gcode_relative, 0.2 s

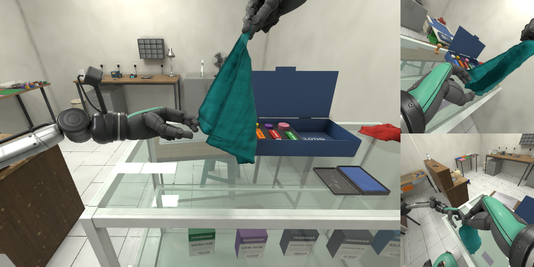R 497 -84 386, -38 56 -74, 82 57 0, 0, tips 7 45 124, 18 44 123, 6 45 63, -10 43 56, -22 42 51. L 493 21 189, -26 -94 -24, -96 27 0, 29, tips 15 -25 124, 24 -69 125, 6 -69 125, -10 -40 66, -22 -39 59. Base. Head 0 23. Camera 128 0 369, 89 0 -46, 0 -100 0

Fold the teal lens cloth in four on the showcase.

T2 G91 G1 X-5.1 Y-9.4 Z-1.8 A0.0 B-0.1 C0.3 S29.0
